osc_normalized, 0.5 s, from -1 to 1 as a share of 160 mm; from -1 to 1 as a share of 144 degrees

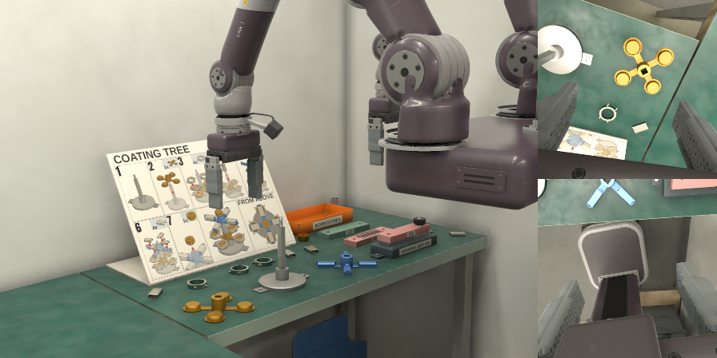R 324 -135 259, 0 0 -100, 0 -100 0, 94. L 450 197 217, 0 0 -100, 0 100 0, 94. Base. Camera -479 1120 519, 66 -72 -20, -74 -67 -3

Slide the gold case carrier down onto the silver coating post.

[0.003, -0.002, -0.001, 0.000, 0.000, 0.000, -1.00, 0.001, -0.005, 0.001, 0.000, 0.000, 0.000, -1.00, 0.365, -0.536, 0.027]
